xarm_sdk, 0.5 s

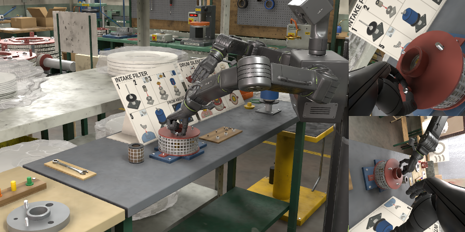R 491 -125 232, 53 -8 -84, 15 99 0, 72, tips 13 -3 104, 18 82 105, 4 81 105, -11 82 102, -23 82 89. L 556 143 84, 11 15 -98, -78 63 1, 3, tips 16 -29 91, 15 -51 92, 5 -37 53, -8 -34 48, -18 -34 44. Base. Camera 387 1690 614, 11 -95 -28, -99 -12 1
right.set_servo_cartesian([490.7, -125.2, 232.0, -180.0, 32.8, 171.1])
right.set_gripper_position(764)
right.move_thumb(12.8, -3.4, 104.3)
right.move_index(17.6, 82.1, 104.9)
right.move_middle(3.8, 81.2, 105.4)
right.move_ring(-10.5, 81.8, 102.1)
right.move_little(-23.4, 82.2, 88.8)
left.set_servo_cartesian([556.4, 142.6, 84.0, 179.5, 10.8, -128.9])
left.set_gripper_position(31)
left.move_thumb(15.9, -28.7, 90.5)
left.move_index(15.1, -51.5, 91.8)
left.move_middle(5.4, -37.1, 53.5)
left.move_ring(-8.0, -34.5, 48.1)
left.move_little(-18.1, -34.4, 43.9)
base.move(0.0, 0.0, 0.0)

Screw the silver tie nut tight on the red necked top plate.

right.set_servo_cartesian([490.9, -125.0, 231.8, -180.0, 32.7, 171.1])
right.set_gripper_position(761)
right.move_thumb(12.6, -3.9, 104.2)
right.move_index(17.6, 82.2, 104.3)
right.move_middle(3.7, 81.8, 105.1)
right.move_ring(-10.4, 81.3, 102.0)
right.move_little(-23.4, 82.4, 89.0)
left.set_servo_cartesian([558.4, 143.1, 85.1, 180.0, 10.8, -130.1])
left.set_gripper_position(3)
left.move_thumb(14.6, -34.0, 87.9)
left.move_index(16.0, -45.4, 88.6)
left.move_middle(5.4, -37.2, 54.8)
left.move_ring(-9.0, -35.3, 48.9)
left.move_little(-18.3, -34.3, 43.8)
base.move(0.0, 0.1, 0.0)
